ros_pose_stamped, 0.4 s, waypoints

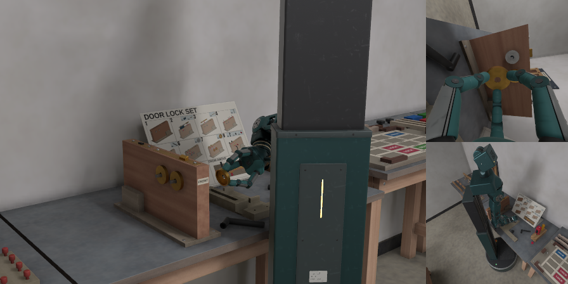R 71 224 131, -63 74 -22, 41 57 71, 37, tips 0 -25 151, 25 15 152, -23 13 152. Base. Camera -1441 306 592, 97 -3 -23, -3 -100 0
pose: {position: {x: 0.0711, y: 0.2239, z: 0.1314}, orientation: {x: -0.017, y: -0.782, z: -0.465, w: 0.415}}
gripper: {position: 0.0366}
thumb: {thumb_x: 0.0000, thumb_y: -0.0245, thumb_z: 0.1513}
index: {index_x: 0.0252, index_y: 0.0145, index_z: 0.1522}
middle: {middle_x: -0.0227, middle_y: 0.0131, middle_z: 0.1521}
base: {forward: 0.0000, left: 0.0000, turn_left: 0.000}

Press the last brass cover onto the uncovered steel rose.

pose: {position: {x: 0.0175, y: 0.2776, z: 0.1536}, orientation: {x: -0.051, y: -0.711, z: -0.531, w: 0.458}}
gripper: {position: 0.0221}
thumb: {thumb_x: 0.0000, thumb_y: -0.0146, thumb_z: 0.1473}
index: {index_x: 0.0092, index_y: 0.0055, index_z: 0.1452}
middle: {middle_x: -0.0067, middle_y: 0.0041, middle_z: 0.1442}
base: {forward: -0.0002, left: 0.0000, turn_left: 0.001}
